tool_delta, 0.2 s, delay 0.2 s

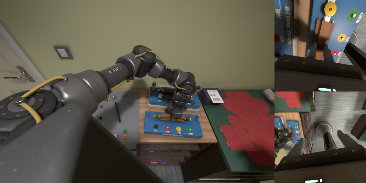R 427 235 -16, 0 100 0, 23 0 -97, 110. L 225 672 383, 0 100 0, -9 0 -100, 22. Head 40 49. Camera 1600, 0 75 66, 100 0 0

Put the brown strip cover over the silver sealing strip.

R500500500 L500500508500500500494
